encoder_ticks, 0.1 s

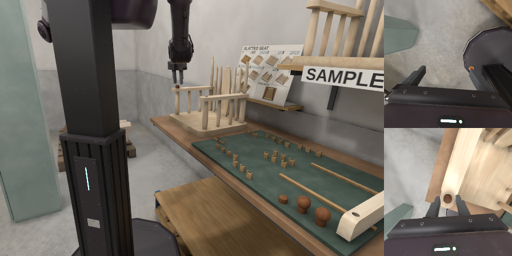R joints 30 -6 -20 69 5 -94 39, 596 -74 1005, 10 -4 -99, -39 -92 0, 38. L joints 44 43 -124 93 -34 -44 119, 187 270 758, -1 23 -97, -29 -93 -21, 110. Torso joints 924. Base. Camera -677 -441 1162, 93 20 -32, 22 -98 3
2385,1979,1824,2838,2106,974,2486,38,2550,2535,640,3108,1665,1543,3401,110,924,0,0,2048

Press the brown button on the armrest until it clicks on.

2398,1968,1847,2824,2101,955,2475,38,2550,2535,640,3109,1665,1542,3401,110,924,0,0,2048
